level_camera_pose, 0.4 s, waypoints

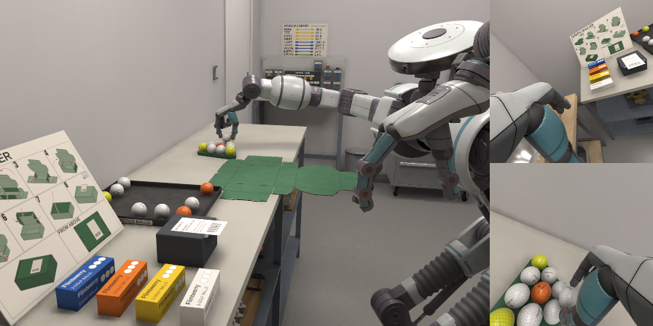R -81 417 1911, 0 100 1, -85 -1 52, 29, tips 22 23 153, 22 89 155, 9 56 79. L 243 216 601, 0 100 0, 98 0 17, 119, tips 21 14 152, 30 -130 154, 6 -130 154. Base. Camera 494, 0 28 96, 100 -1 0
R480604728500600501415499552029t500500500i500500500m500500500 L561554400500600500598500517119t500500500i500500500m500500500 B500500500

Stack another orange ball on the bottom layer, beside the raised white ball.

R479601723500600500415499552031i499503500m499499511
